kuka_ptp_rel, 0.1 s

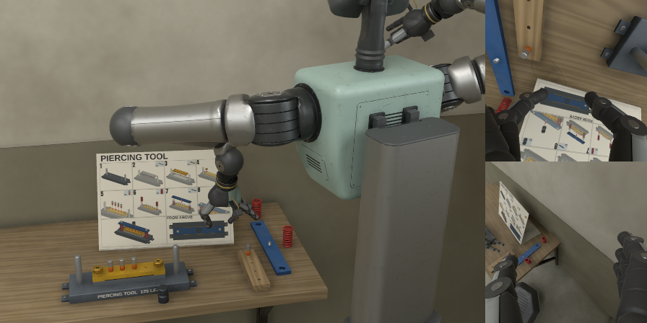R joints 56 131 -24 138 -34 31 -157, 412 -347 631, 71 33 -62, 51 -85 13, 126, tips 0 -75 145, 23 74 147, 0 74 147, -23 74 147. L joints 78 48 -107 126 -65 -39 67, 432 185 157, 31 -4 -95, 8 100 -1, 48, tips 0 34 145, 23 -102 129, 0 -32 147, -23 -100 132. Torso joints 905. Base. Camera -1102 933 1106, 81 -43 -41, -47 -88 1

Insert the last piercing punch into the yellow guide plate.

R: PTP_REL {A1 -0.12, A2 0.05, A3 0.39, A4 -0.17, A5 -0.05, A6 0.25, A7 0.18}
L: PTP_REL {A1 -0.27, A2 -3.57, A3 -0.47, A4 -1.06, A5 0.80, A6 -0.28, A7 -2.15}
L: GRIP(48.3)
SET_torso({t1 -1.9})
